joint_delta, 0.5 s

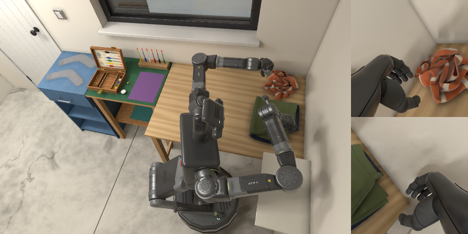R joints 109 5 -84 100 68 -95 90, 443 92 242, 1 0 -100, 100 5 1, 44, tips 14 18 124, 21 76 126, 4 76 125, -13 77 122, -28 78 110. L joints 60 88 -52 108 47 -67 63, 482 543 168, 17 13 -98, -79 -57 -22, 40, tips 15 -19 125, 21 -74 125, 4 -74 125, -12 -75 122, -28 -77 109. Torso joints 248. Base. Camera 42 -530 1401, -11 55 -83, 99 -3 -15

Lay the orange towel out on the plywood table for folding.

R500499500499500500500501t500500500i500500500m500500500r500500500l500500500 L496474499470497533466497t500497499i500501500m500501500r500500500l500501500 B500500500
